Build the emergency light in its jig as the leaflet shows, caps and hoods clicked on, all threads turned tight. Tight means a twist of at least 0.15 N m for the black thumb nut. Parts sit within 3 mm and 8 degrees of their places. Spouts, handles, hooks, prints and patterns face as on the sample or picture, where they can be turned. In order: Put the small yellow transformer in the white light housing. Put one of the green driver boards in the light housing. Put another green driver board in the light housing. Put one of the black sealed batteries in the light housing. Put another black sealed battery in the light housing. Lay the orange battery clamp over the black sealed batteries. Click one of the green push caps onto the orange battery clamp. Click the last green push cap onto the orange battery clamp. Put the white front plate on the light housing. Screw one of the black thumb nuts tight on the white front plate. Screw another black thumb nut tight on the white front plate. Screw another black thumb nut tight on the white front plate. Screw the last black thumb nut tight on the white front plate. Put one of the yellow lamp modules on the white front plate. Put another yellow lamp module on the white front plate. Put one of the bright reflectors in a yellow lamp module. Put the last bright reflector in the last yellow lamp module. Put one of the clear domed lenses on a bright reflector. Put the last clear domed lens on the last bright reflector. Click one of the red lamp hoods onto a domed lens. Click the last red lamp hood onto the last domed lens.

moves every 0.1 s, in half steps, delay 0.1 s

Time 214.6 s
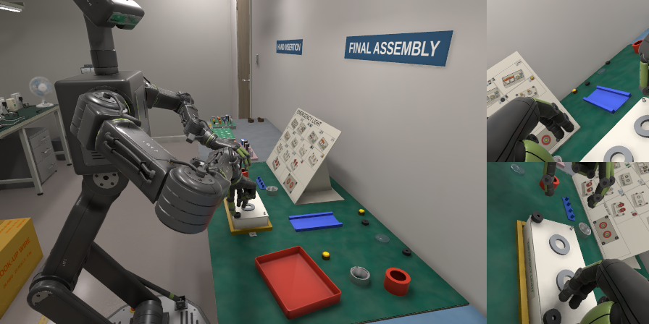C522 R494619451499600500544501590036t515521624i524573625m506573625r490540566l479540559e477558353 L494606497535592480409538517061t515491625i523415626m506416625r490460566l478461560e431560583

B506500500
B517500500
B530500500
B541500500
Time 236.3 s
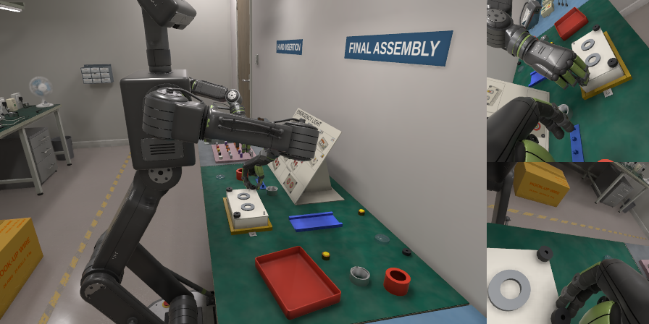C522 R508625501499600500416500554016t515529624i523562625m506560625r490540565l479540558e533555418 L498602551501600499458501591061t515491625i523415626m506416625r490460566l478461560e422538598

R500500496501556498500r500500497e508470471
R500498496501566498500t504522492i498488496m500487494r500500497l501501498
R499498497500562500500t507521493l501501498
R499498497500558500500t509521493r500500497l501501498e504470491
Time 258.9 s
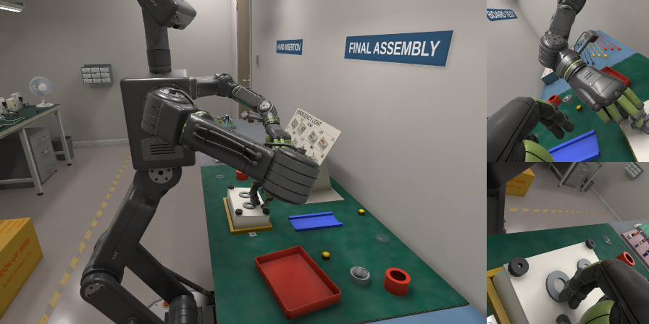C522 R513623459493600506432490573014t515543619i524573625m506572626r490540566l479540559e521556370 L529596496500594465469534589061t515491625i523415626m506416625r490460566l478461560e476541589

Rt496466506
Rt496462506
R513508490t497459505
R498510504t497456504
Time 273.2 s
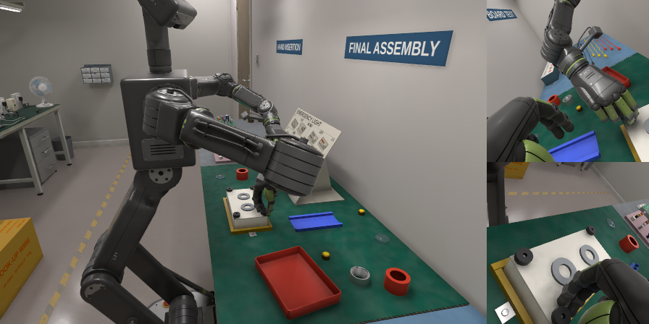C522 R516625456500600499452500588016t514532624i523564625m507561625r490540566l478539560e519550365 L529596495500594465469534589061t515491625i523415626m506416625r490460566l478461560e476541589

R495500496500574500500t505525490i498488496m499490495l501500497e466516463
R496500498500574500500t508523491i498487496r500500497e455548463
R496500498500576500500t512522492m500490496r500500497l501500498
R496498498498578499500t514522492l500500498
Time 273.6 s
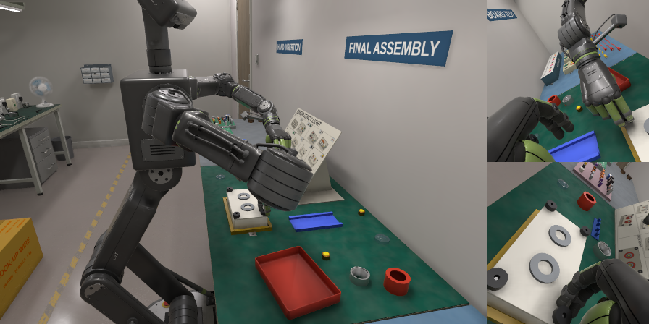C522 R515625455499600500504500600010t506536623i524562624m506560624r490540562l479540557e511557358 L529596495500594465469534589061t515491625i523415626m506416625r490460566l478461560e476541589

R498498499499572497500t516523492r500500497l500500498
R500498500501546498500t516523491m499488494l500500498
Rt518522491r500501497l500501498
R500498500498504499500
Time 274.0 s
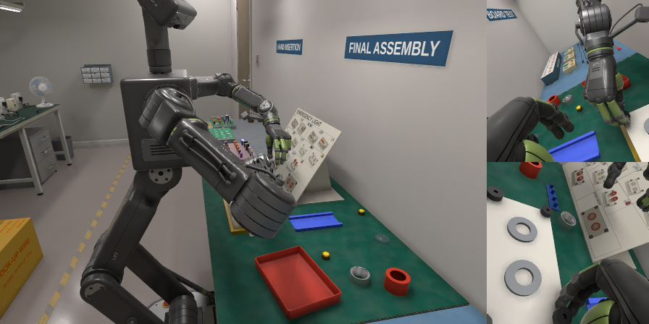C522 R515625455499600500543500590009t506537623i525561624m506560624r490540559l479540554e507564357 L529596495500594465469534589061t515491625i523415626m506416625r490460566l478461560e476541589

R500498500498502499500t519522491r500501498l500501498
hold
R498498499t514517494i497492497m500493497
R498496499t505506499i499497499m500498499l500500501
Rt500499500i500501500m500501500r500500501
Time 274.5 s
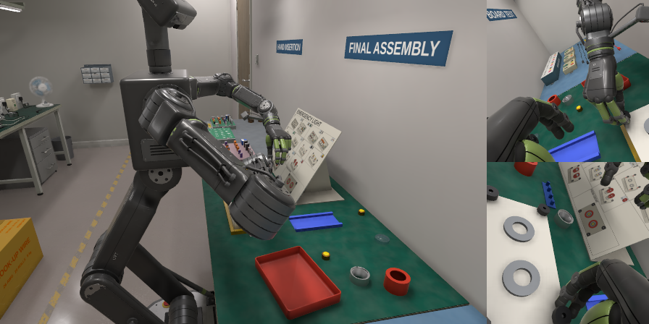C522 R515625455499600500544501590009t506537622i525561624m506560624r490541557l478541552e507564357 L529596495500594465469533589061t515491625i523415626m506416625r490460566l478461560e476541589

Rt500497500i500503500m500503500
Rt501495500i500505500m500505500
R498496499t506486501i499512500m500511500r500499504l500500502
Rt507487502m500509501r500499504
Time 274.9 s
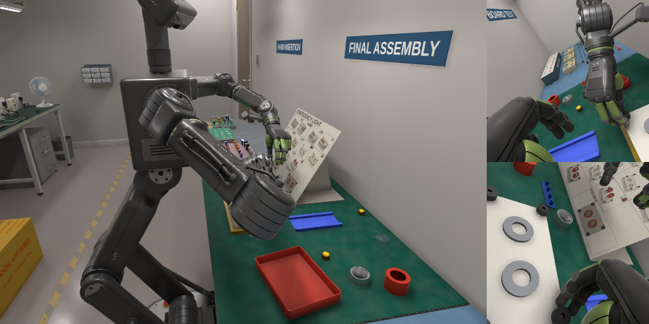C522 R515624455499600500544501590021t507530623i525568625m506566624r490541559l478541553e507564357 L529596495500594465469533589061t515491625i523415626m506416625r490460566l478461560e476541589

Rt507491501i499504501l501498503
R498494499i499499501r500500502l501498503
R502482496500498500500r500500502l501499504
R508470491500496500500t501500500m501500500r500500502l500500503
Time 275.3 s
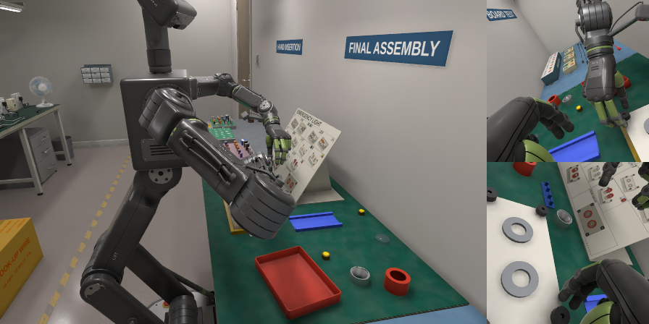C522 R516623455499600500543501590035t514522624i524572626m506572625r491540563l479539557e507563357 L529596495500594465469533589061t515491625i523415626m506416625r490460566l478461560e476541589

R527470472500492500500r500500502l500500502
R547478451500490500500r500500502l500500501
R564494438500488500500
R571508432500488500500
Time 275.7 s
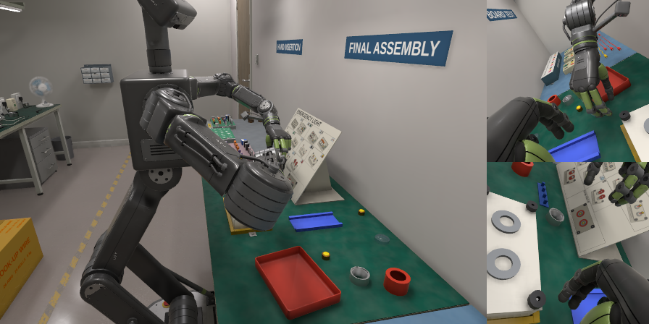C522 R525619446499600499537501593035t514522624i524572626m507572625r491540565l479539559e504553350 L529596495500594465469534589061t515491625i523415626m506416625r490460566l478461560e476541589

R571516431500488500500
R571518431500486500500
R569520430500486500500
R569520432500486500500
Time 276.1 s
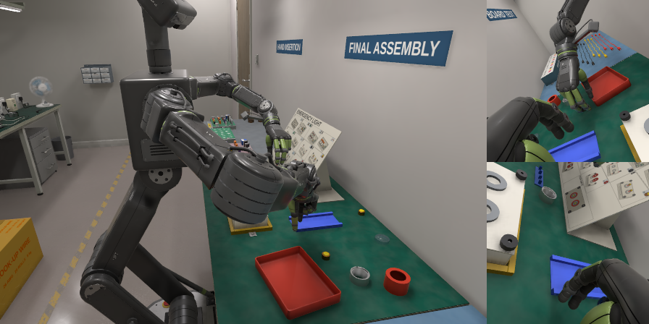C522 R541623431499600500529501596035t514522624i524572626m507572625r491540565l479539559e500549347 L529596495500594465469533589061t515491625i523415626m506416625r490460566l478461560e476541589

R564520436501486498500
R557518444501486498500
R546520454500490500500
R531518468500492500500
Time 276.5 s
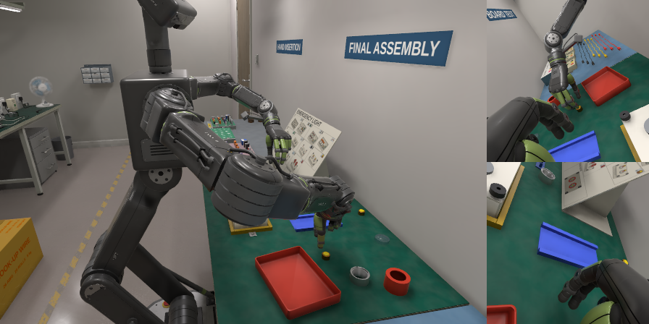C522 R555628418499600500520500598035t514522624i524572626m507572625r491540565l479539559e501551348 L529596495500594465469533589061t515491625i523415626m506416625r490460566l478461560e476541589

R515510485
hold
R497498501
hold
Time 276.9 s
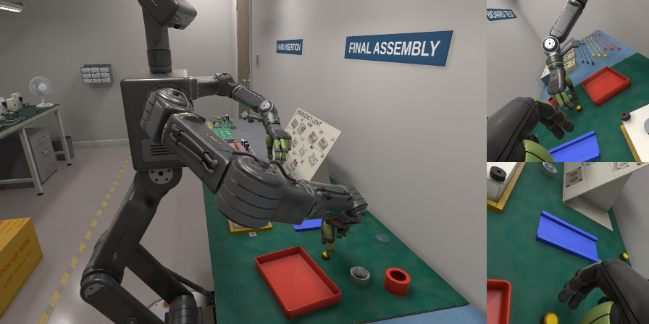C522 R557629416499600500518500598035t514522624i524572626m507572625r491540565l479539559e502552349 L529596495500594465469533589061t515491625i523415626m506416625r490460566l478461560e476541589

R497500501
R497514503e507500505
R495528502
R497530503
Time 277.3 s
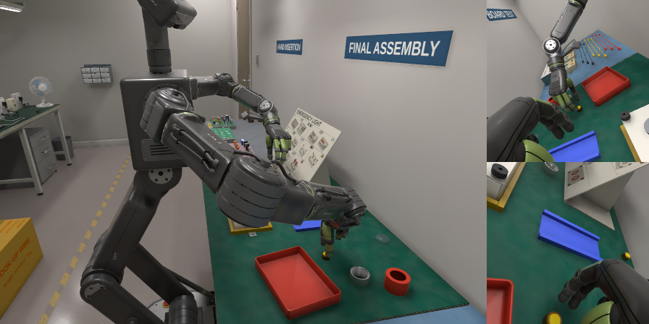C522 R557633417499600500518500598035t514522624i524572626m507572625r491540565l479539559e503552349 L529596495500594465469533589061t515491625i523415626m506416625r490460566l478461560e476541589

R497526503
R497512501
hold
hold
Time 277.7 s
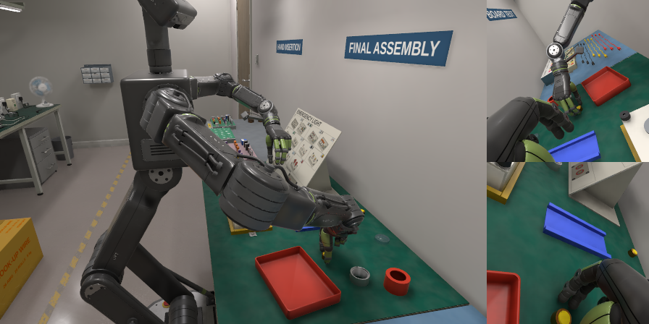C522 R556636417499600500518500598035t514522624i524572626m507572625r491540565l479539559e503554350 L529596495500594465469533589061t515491625i523415626m506416625r490460566l478461560e476541589

hold
hold
hold
R499498502
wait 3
R497498501t501504500i500494499m500496500
R497500501
Ri500494500m500496500
Rt500503500i500496500m500496500
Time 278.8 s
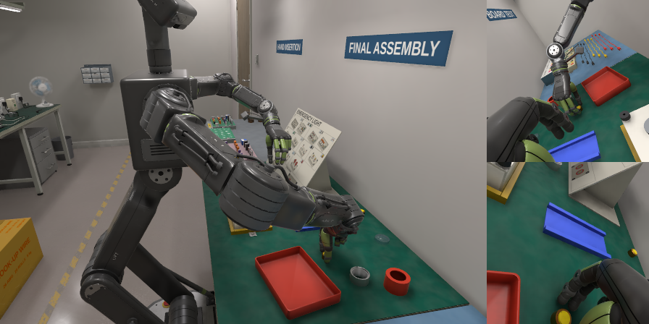C522 R556637417499600500518500598027t515525624i524566625m507568625r491540565l479539559e503554350 L529596495500594465469533589061t515491625i523415626m506416625r490460566l478461560e476541589

Rt500503500i500496500m500496500
Ri500495500m500496500
Rt500503500m500495500
Rt500503500i500496500m500495500
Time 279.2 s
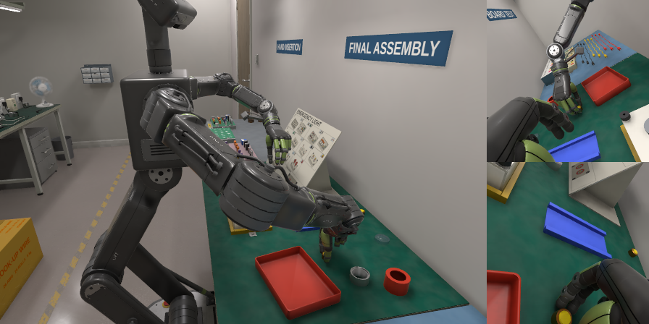C522 R556637417499600500518500598020t515528624i524561625m507564625r491540565l479539559e503554350 L529596495500594465469533589061t515491625i523415626m506416625r490460566l478461560e476541589

Rt500501500i499500500m500495500
R497494501t500502500i499499500m500499500
R497480503t501507499i499496499m499498499r500500499l500500499
R493462506t501513497i499493498m499496498r500500497l501500497
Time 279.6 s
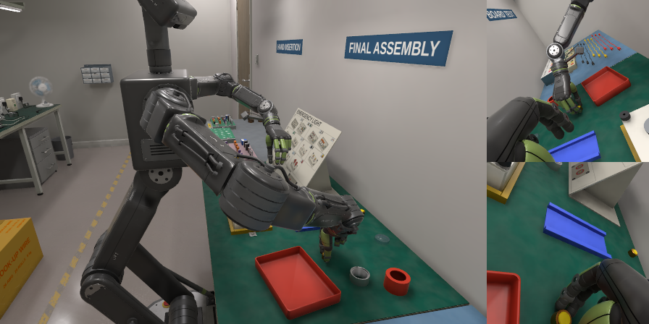C522 R556636417499600500518500598018t515528624i523561626m507561626r491540565l479539559e503554350 L529596495500594465469533589061t515491625i523415626m506416625r490460566l478461560e476541589

R476450520500498500500t501510497i499495498
R457446538t500511497i499493498m500495498r500500497
R439456554500496500500r500500497l500500498
R431466564l500500498
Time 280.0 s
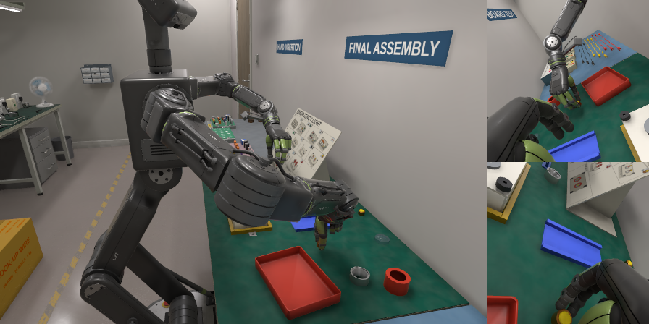C522 R550626423500600500517500599015t515530624i524560625m506561625r491540562l479539556e501550348 L529596495500594465469533589061t515491625i523415626m506416625r490460566l478461560e476541589

R427472569500498500500t501510498i499494498r499500497l500500498e507490503
R427474569500498500500r499500497l500501498e514492508
R427476569500496500500
R427478569t501511497m500494498r500501498l500501498
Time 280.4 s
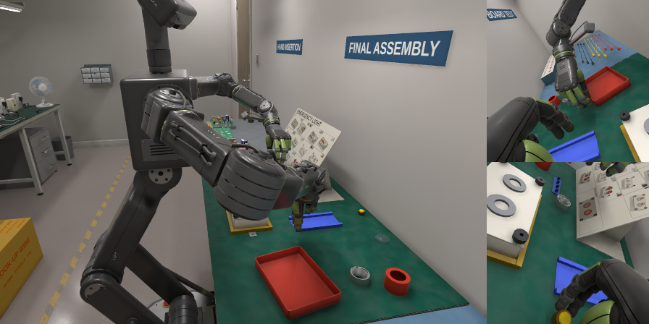C522 R535621437500600500515500599015t514529624i524559625m506560625r490540559l479540554e503548349 L529596495500594465469533589061t515491625i523415626m506416625r490460566l478461560e476541589

R424478570499498502500
R425478568501496503500
R425478568502496501500r500501499l500501499
R425480568t502512497
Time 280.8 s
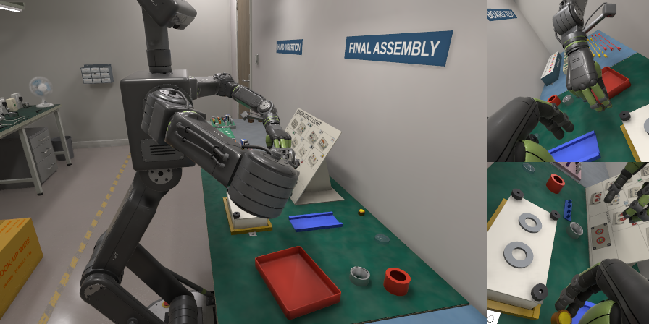C522 R519616451499600500511500599015t514529624i524559625m506560625r490541557l478540552e510552355 L529596495500594465469533589061t515491625i523415626m506416625r490460566l478461560e476541589

R429486563500498500500i499494498r500501499l500501499
R436496557r500502499
R453512543500498500500t501513496
R471524527
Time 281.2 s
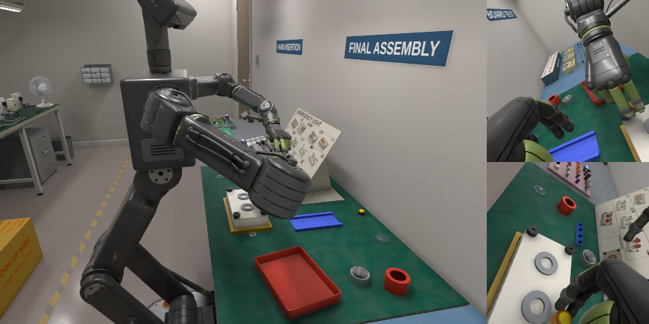C522 R504614464499600500510500600015t515529624i524559625m506560625r490542556l478542551e517561366 L529596495500594465469533589061t515491625i523415626m506416625r490460566l478461560e476541589

R485520509i499493498
Rm499493497
Rt501513496
Rt501514496
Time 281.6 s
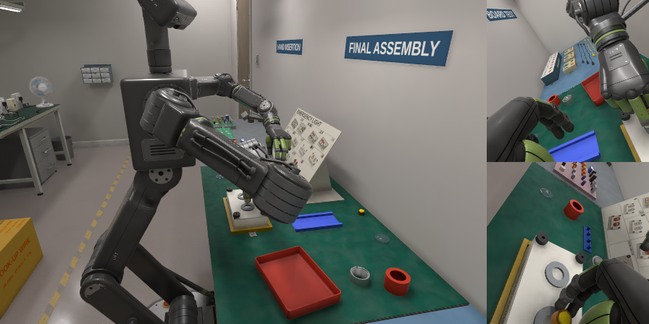C522 R502618466499600500509501600015t515530624i524559626m506560625r490543556l478542551e517563368 L529596495500594465469534589061t515491625i523415626m506416625r490460566l478461560e476541589

hold
Rm500493497
hold
R500500500
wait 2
